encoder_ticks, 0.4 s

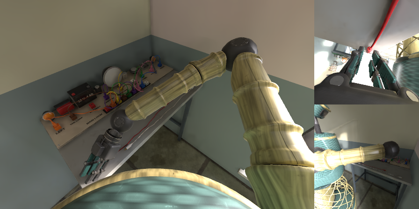R joints 100 9 69 127 -41 -27 115, 260 255 34, -65 49 -58, -60 -80 0, 24. Torso joints 570. Base. Camera 130 2 567, 68 2 -74, 3 -100 0
3187,2151,2834,3499,1581,1743,3355,24,570,0,0,2048

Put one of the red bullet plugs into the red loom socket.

3185,2149,2830,3496,1581,1746,3351,24,568,0,0,2048
